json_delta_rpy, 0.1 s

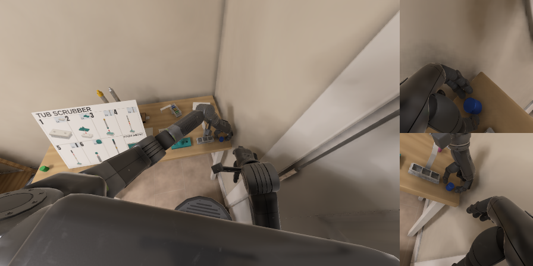R 285 -101 909, 0 0 -100, 100 0 0, 96, tips 15 -12 123, 21 106 124, 4 106 125, -13 107 122, -28 104 102. L 491 -48 785, -1 0 -100, -10 100 0, 35, tips 15 -22 124, 24 -72 125, 6 -72 125, -10 -40 67, -21 -39 60. Base. Head 9 55. Camera 66 11 1433, 56 9 -82, 16 -99 0

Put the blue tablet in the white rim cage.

{"left": {"grip": 0.37}}
